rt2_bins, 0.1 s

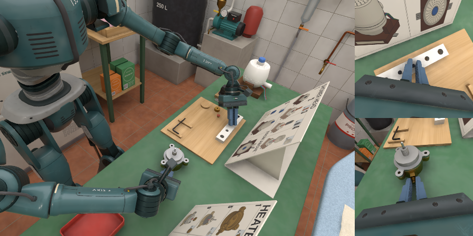R 495 -10 18, -11 79 -60, 99 13 0, 11. L 616 341 41, 38 -41 -83, -73 -68 0, 9. Base. Camera 640 -383 652, -26 68 -68, 88 46 12

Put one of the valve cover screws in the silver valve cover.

0 128 128 128 128 128 128 255 128 128 136 128 128 128 254 128 128 128
